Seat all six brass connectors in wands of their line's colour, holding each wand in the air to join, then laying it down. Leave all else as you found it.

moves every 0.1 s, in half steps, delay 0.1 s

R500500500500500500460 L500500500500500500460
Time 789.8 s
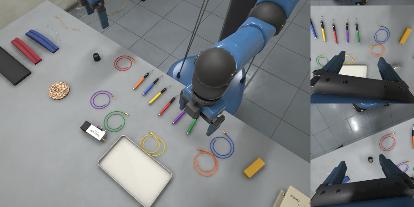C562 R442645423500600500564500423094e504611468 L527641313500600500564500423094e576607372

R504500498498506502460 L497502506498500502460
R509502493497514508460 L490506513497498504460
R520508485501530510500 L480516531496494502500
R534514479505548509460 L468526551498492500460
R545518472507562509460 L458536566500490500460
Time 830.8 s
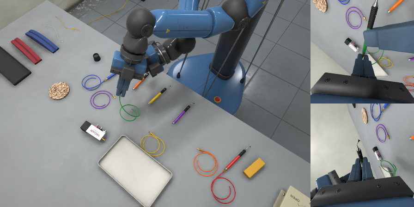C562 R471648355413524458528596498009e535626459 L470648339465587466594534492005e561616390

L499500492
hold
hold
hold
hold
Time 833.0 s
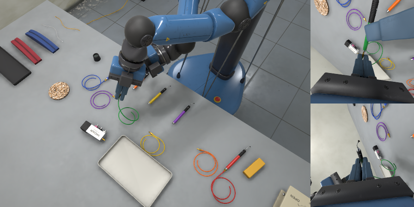C562 R471648355413524457528596497009e535626459 L469648337465590475594534490005e559614387

L501500510
L502500512
L502500514
L502500514
hold
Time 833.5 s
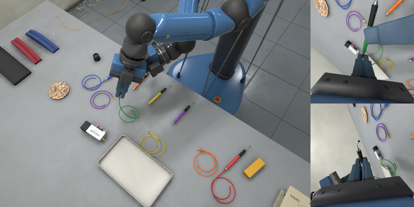C562 R471648356413524458527596497009e535626459 L470648339465590474594534491005e560615388

hold
hold
L502500514506504499500
L500500518508506499500
L501500522
L501500526506504499500
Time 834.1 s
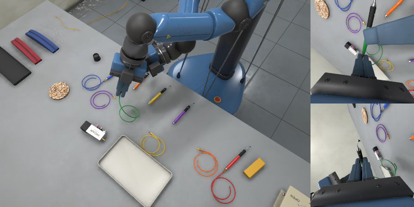C562 R471648356412524459527596497009e535626459 L470648340464590476593534490005e560615388

hold
hold
L499500508504502499500
L498500500502500500500
L498500496500500500500
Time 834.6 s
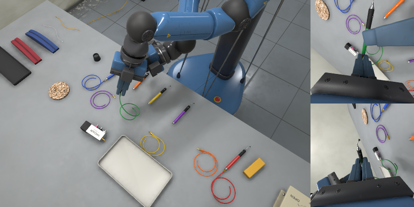C562 R471648356412524459528596497009e535626459 L470648341465590476594534490005e560615388

L497500494498498500500
L498498496
hold
hold
hold
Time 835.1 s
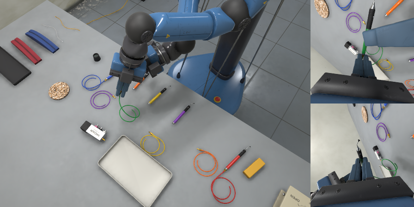C562 R471648355413524457528596497009e535626459 L470648340465590475594534490005e560615388

L500500500500500502510
L500500500500500502508
L500500500500500500500
hold
hold
hold
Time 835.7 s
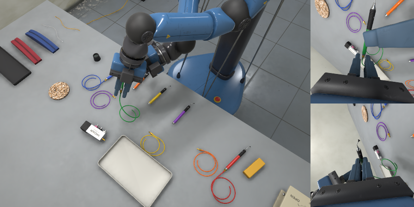C562 R471648355413524457528596497009e535626459 L470648340465590475593534490013e560615388

L500500498
L499500496
L499500496
hold
hold
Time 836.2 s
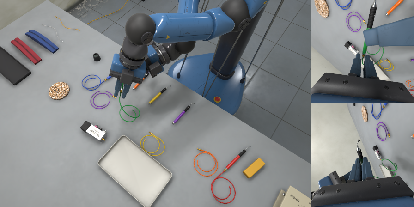C562 R471648355413524457528596497009e535626459 L469648339465590475593534490013e560614388

hold
L502500502500498500500
L502500502502496500500
L502500500502496500500
hold
L502500500500498500500
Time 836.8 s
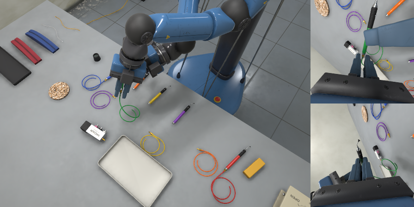C562 R471648355413524457528596497009e535626459 L470648339465590475594534493013e560614388

L502498502500498500487
L500498502
hold
hold
hold
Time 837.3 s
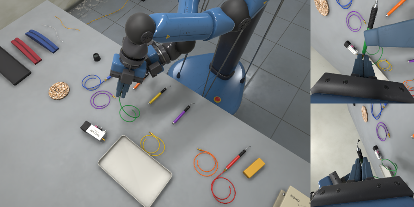C562 R471648355413524457528596497009e535626459 L470648339465590475594534494006e560614388

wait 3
L500500502
L501500506
L502500514
L503500520502502500500
hold
hold
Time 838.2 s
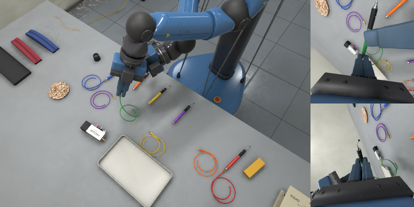C562 R471648356412524458527596497009e535626459 L470648340465590474594534493005e560615389

L500500502
L499500494
L499500490
L499500490
hold
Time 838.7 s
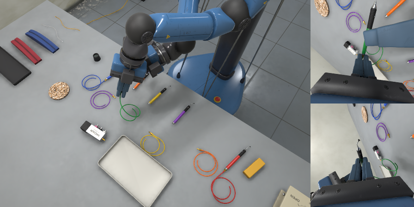C562 R471648355413524457528596497009e535626459 L470648339465591476594534493005e560614388

hold
hold
L499500496498498500511
hold
hold
hold
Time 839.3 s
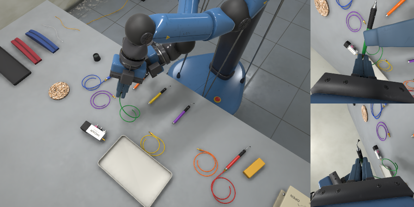C562 R471648355413524457528596497009e535626459 L470648339465591476594534494013e559614387

L502498500
L507488495
L515482488502498500500
L528490480506488497500
R500498500 L547506472509476493496
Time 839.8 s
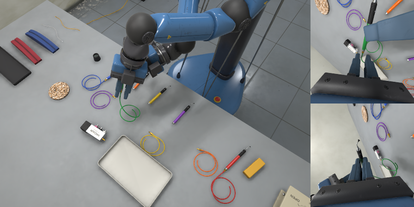C562 R471648355413524457528596497009e535626459 L472646337466591476594534496016e560614386

R500490500 L570522463515464488500
R502480500498500496500 L591530452518452484500
R508466499489504481500 L600534447516446482500
R512456498481508466500 L606536444514444480500
R518468496473514449500 L606538446512442480500
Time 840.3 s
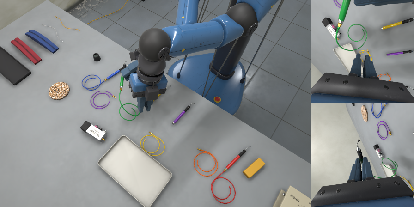C562 R472642355415530457537593491009e535626459 L494653324488597479590519538012e565615380

R524488495467522434500 L606536446507442479500
R528502494464530424500 L606534444503442477500
R530508496466536422500 L604534444499442478500
R532510496472542423500 L600540447497444478500
R532512496476546424500 L593544452495450478500
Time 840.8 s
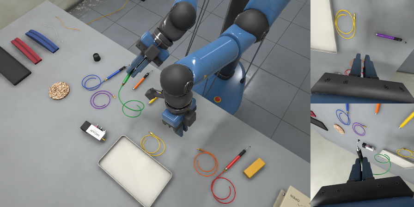C562 R479641354433563461574551457009e532623453 L521662311514598485562503578012e570615374

R526522499482544436500 L572546462494460483500
R521538503489538449500 L549542475494472489500
R509560507494524467500 L526526486497486494500
R499580510498512482500 L509508495498496498500
R494592513
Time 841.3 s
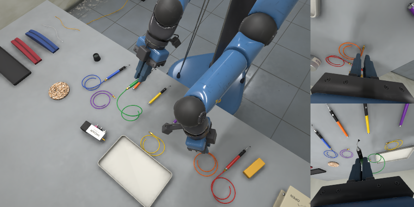C562 R485652354463587469566502425009e527619448 L538673301532594489533499594012e571612368

R491594511
R491590511498500500500
R493582511
R495560507
R497534504
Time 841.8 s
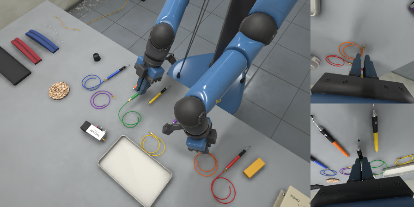C562 R483675357464588470565501424009e527621451 L538673301532594489533500594012e571612368

R498516502
R500504502500500500516
R500500500
L500500500
hold
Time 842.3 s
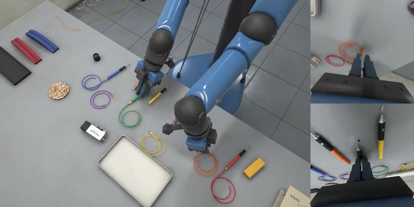C562 R482680357464588469565500424009e527621451 L538673302532594489533500594012e571612368

hold
hold
hold
hold
hold
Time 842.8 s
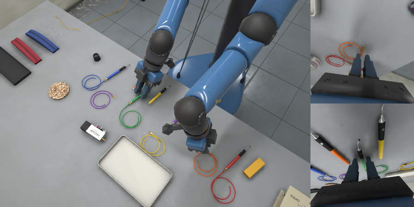C562 R482680357464588469565501424025e527621451 L538673301532594489533500594012e571612368

hold
R500490502
R500476502
R501462506504498498500
R500454514509494493500
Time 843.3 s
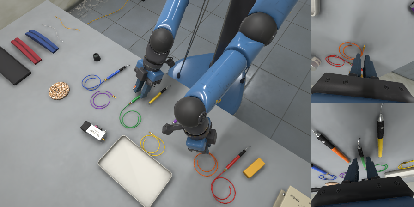C562 R482676357464588470565501424025e527621452 L538673301532594489533500594012e571612368

R498464531522488483500
R498482547533482474500
R499502555536478467500
R499518557536476463500
R500520544529482472500
